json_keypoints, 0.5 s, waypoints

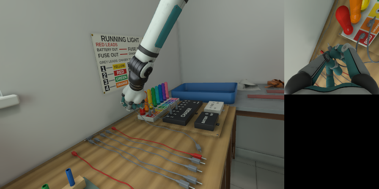R 741 28 103, 56 -26 -79, -65 45 -61, 19, tips 0 29 99, 11 -2 142, 11 -9 117, 0 -10 117, -11 -1 142. Base. Camera 308 489 319, 59 -77 -24, -80 -58 -13
{"arm": {"points": [674.2, 59.1, 197.3, 754.0, 18.9, 114.9, 728.5, 36.7, 90.9], "thumb": [0.0, 28.6, 98.7], "index": [11.0, -1.5, 142.0], "middle": [11.1, -8.8, 117.4], "ring": [-0.4, -10.2, 116.6], "little": [-11.2, -1.4, 142.3]}, "base": [0.0, 0.0, 0.000]}

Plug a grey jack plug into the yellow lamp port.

{"arm": {"points": [628.6, 16.2, 255.4, 677.2, -24.1, 151.5, 667.5, 12.0, 140.3], "thumb": [0.0, 27.6, 100.0], "index": [-1.3, -0.3, 134.1], "middle": [6.2, -9.1, 116.5], "ring": [8.8, -11.9, 105.3], "little": [1.3, -0.2, 134.4]}, "base": [0.0, -0.1, 0.000]}
